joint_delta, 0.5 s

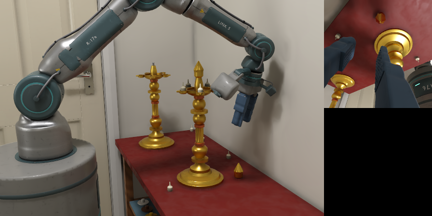R joints 13 43 79 12 69 -136, 627 -92 195, -14 22 -96, -88 -47 2, 38. Torso joints 127. Base. Camera -44 -1100 520, 36 90 -22, 92 -38 -3

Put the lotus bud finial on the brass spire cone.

R532594522559413443500 B500500500
